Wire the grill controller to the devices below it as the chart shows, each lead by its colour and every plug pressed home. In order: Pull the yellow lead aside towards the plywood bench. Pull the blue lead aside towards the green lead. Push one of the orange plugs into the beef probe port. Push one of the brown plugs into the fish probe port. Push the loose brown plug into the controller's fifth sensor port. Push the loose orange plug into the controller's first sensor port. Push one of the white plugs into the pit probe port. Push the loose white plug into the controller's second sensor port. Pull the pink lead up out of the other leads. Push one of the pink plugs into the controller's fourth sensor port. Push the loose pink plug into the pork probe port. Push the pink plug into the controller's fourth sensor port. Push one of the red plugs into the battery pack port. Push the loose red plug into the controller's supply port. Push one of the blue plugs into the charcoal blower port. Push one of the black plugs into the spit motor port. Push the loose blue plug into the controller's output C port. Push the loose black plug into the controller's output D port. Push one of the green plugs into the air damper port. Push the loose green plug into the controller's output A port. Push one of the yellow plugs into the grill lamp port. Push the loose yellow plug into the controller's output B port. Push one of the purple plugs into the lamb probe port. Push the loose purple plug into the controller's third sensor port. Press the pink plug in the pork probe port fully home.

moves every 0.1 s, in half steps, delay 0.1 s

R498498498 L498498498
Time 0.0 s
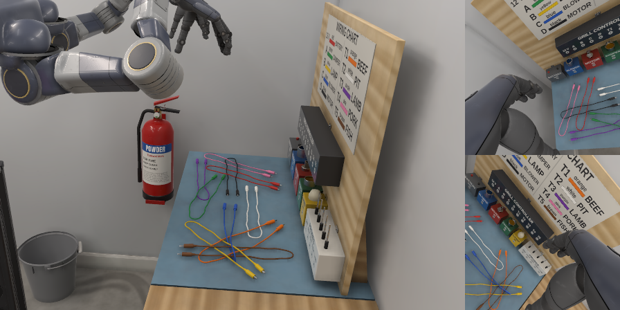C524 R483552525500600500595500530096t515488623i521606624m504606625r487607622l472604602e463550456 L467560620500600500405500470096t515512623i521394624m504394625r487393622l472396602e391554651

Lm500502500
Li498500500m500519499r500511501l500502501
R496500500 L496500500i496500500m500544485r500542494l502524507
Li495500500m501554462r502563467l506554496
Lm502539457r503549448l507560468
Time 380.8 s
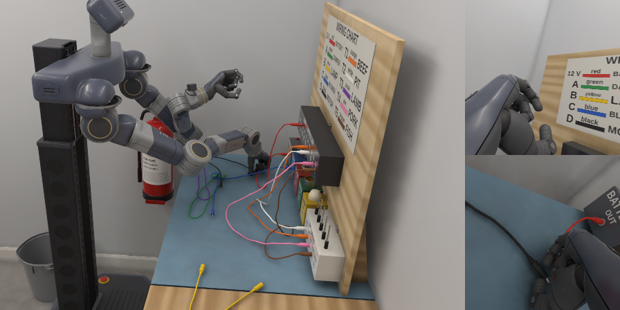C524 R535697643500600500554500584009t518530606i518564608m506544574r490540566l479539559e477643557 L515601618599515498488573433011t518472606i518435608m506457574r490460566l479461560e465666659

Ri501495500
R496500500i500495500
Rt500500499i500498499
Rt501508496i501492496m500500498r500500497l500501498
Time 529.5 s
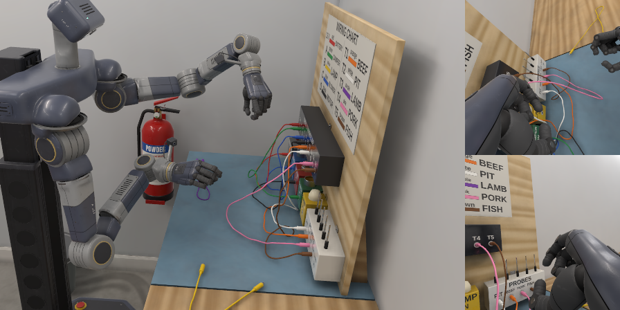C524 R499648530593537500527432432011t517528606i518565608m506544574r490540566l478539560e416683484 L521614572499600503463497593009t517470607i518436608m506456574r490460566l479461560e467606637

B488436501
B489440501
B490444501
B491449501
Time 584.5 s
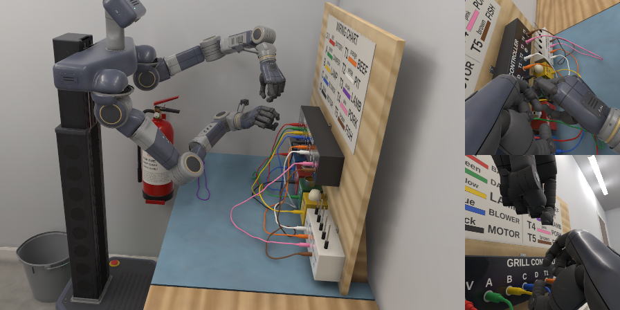C524 R544628608593524471504417444011t518528607i518565608m506544575r490540566l478539559e468663568 L537614623498600503465497594010t518471606i518435608m507457574r490460566l479461560e484585703

R399532487507474515500e430558451
R407554483517478512500e417560462
R421564481521484508500e408556469 L498500500
R436566480522488504500e404548475
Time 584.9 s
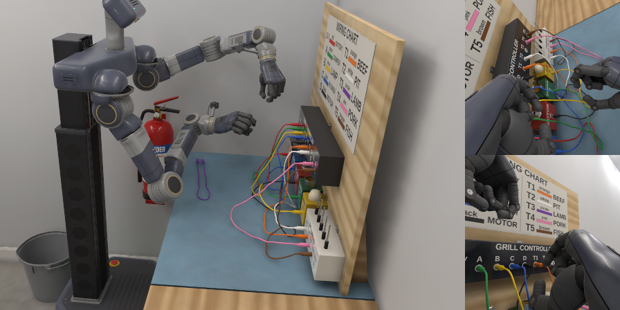C524 R526636606594533488520423440011t518528606i518565608m506544575r490540566l478539560e455673561 L537614623498600503465497594010t518471606i518435608m507457574r490460566l479461560e484585703

R451556483520492502500e411538482
R463544487516494501500e428526491
R480524494e460514496
hold
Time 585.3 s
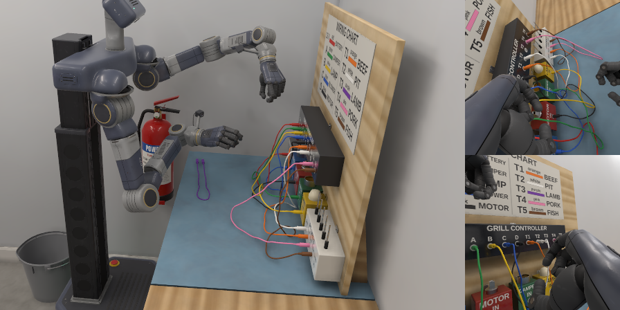C524 R516648603593536499525431432011t518528606i518566608m506544575r490540566l478539560e435682556 L537614623498600503465497594010t518471606i518435608m507457574r490460566l479461560e484586703

R498502500
hold
hold
R498498498502500500500
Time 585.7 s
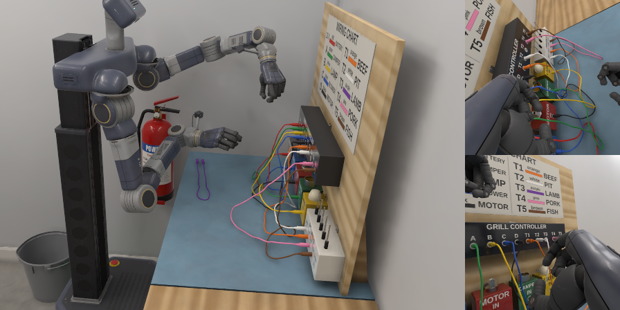C524 R516648603593536499525431432011t518528606i518566608m506544575r490540566l478539560e434682556 L537614623498600503465497594010t518471606i518435608m507457574r490460566l479461560e484586703

Le508516497
R498498500 Le515534493
Le517542490
Le517542488
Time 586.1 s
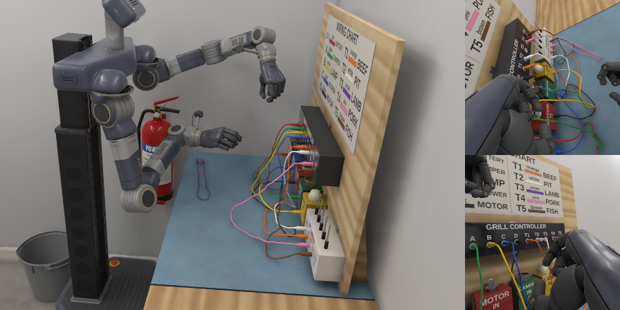C524 R516648603593536499525432431011t518528606i518566608m506544575r490540566l478539560e434682557 L537614623499600503465497594010t518471606i518435608m507457574r490460566l479461560e486589703

hold
hold
hold
hold
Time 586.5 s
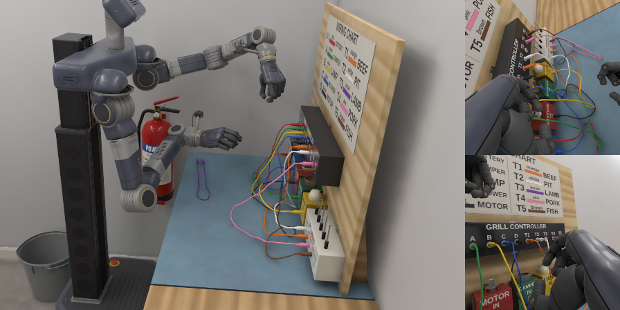C524 R516648603593536499525432431011t518528606i518566608m506544575r490540566l478539560e434682557 L537614623498600503465497594010t518471606i518435608m507457574r490460566l479461560e488594701

hold
hold
B497493500
B493482500
R495498493500500500500 B488470501
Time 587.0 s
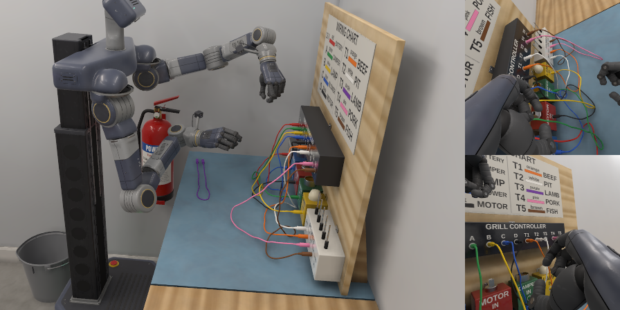C524 R516648602593536499526432432011t518528606i518566608m506544575r490540566l478539560e434682556 L537614622498600502465497594010t518471606i518435608m507457574r490460566l479461560e487594700

B484460501
B481451501
B478446502
B477443502
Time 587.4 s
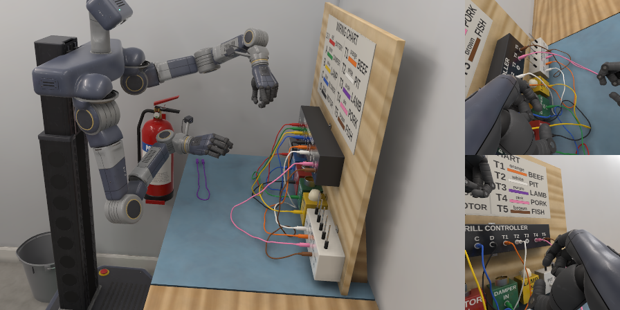C524 R507648583593536499526432432011t518528606i518566608m506544575r490540566l478539560e426682539 L528614603499600503465497594010t518471606i518435608m507457574r490460566l479461560e480594684

B477442502
B478444502
B479449501
B482456501
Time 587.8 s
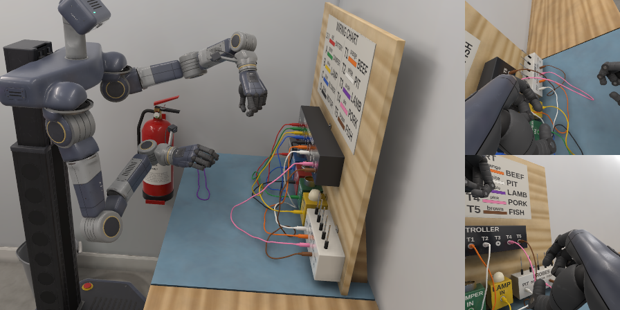C524 R494648556593536500526432432011t518528606i518566608m506544575r490540566l478539560e413682510 L516614576498600503464497593010t518471606i518435608m507457574r490460566l479461560e465594655

B486464501
B490475501
B494487500
hold
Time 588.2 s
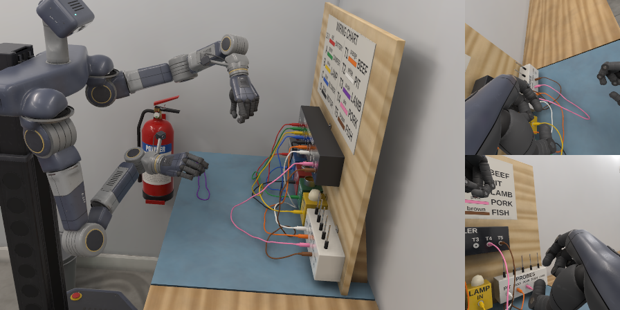C524 R489648545593536500526432432011t518528606i518566608m506544575r490540566l478539560e409682499 L510614565499600503464496593010t518471606i518435608m507457574r490460566l479461560e460594645

hold
hold
hold
hold
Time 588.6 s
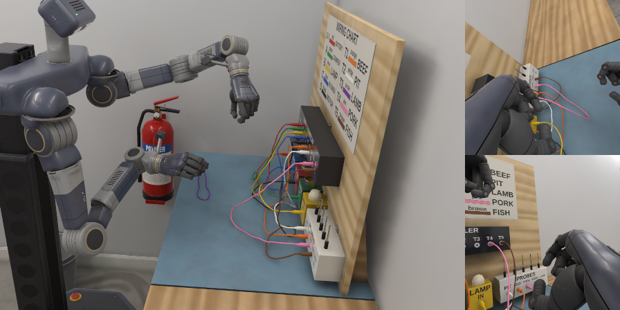C524 R490648546593536500527432432011t518528606i518566608m506544575r490540566l478539560e408682498 L511614567498600503464497593010t518471606i518435608m507457574r490460566l479461560e460594644

hold
hold
hold
R503500494500502500500 L492510523500496500500
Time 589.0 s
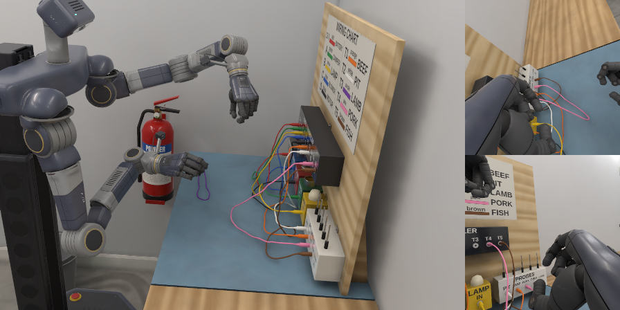C524 R489648546593536500526432432011t518528606i518566608m506544575r490540566l478539560e408682498 L510614566498600503464497593010t518471606i518435608m507457574r490460566l479461560e460594644

R505500486 L484522547500492500500
R503500490 L477532572500488500500
L472538588500486500500e460528583
R498498500 L469546598500484500500e445532591
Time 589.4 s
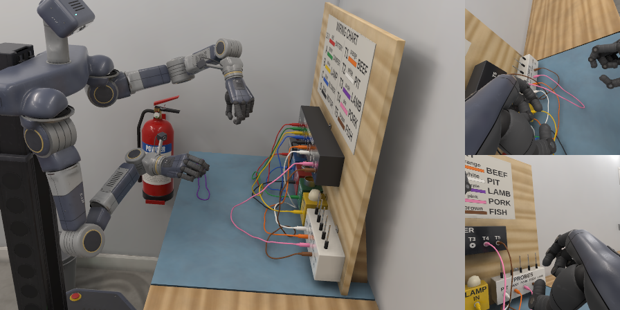C524 R490648544593536499526432432011t518528606i518566608m506544575r490540566l478539560e407682498 L507620578498600503458497591010t518471606i518435608m507457574r490460566l479461560e456598654

L466550603498482500500e438540589
L466550605500480500500e432542580
L468548604500480500500e425542573
L468550604500480500500e422542565
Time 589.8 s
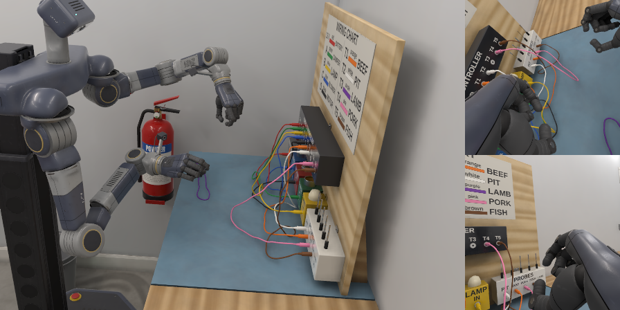C524 R490648544593536499526432432011t518528606i518566608m506544575r490540566l478539560e407682498 L500631601499600502445498584010t518471606i518435608m507457574r490460566l479461560e442606674

L466552603500480500500e414540556
L466552601500478500500e411540548
L468552602500476500500e414542536
L468552602500476502500e411540530
